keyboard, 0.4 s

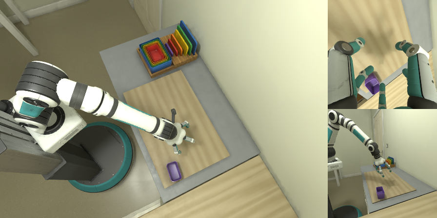R 96 951 213, 34 93 10, 52 -10 -85, 128, tips 0 -74 147, 59 -19 149, 38 53 149, -45 61 147, -30 -10 147. Base. Camera 1104, 2 94 35, 100 -2 0

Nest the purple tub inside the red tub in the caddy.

> d15 f10 s104 i7 e25 j7 x1
